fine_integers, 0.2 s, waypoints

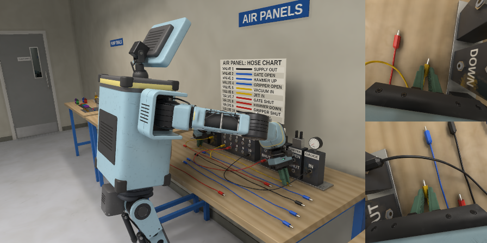R 533 -398 865, -2 -38 -93, -100 5 0, 12. L 543 302 865, 2 38 -93, 100 -6 0, 12. Base. Camera -471 -1133 1471, 51 82 -24, 84 -54 -5
53318,-39751,86493,19495,-20548,3782,1169,54306,30181,86488,-20696,-19578,-4069,1171,0,0,0

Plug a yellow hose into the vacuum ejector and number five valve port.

53233,-39783,86306,19495,-20509,3715,0,54445,30157,86308,-20733,-19610,-4084,32,10,1,-3
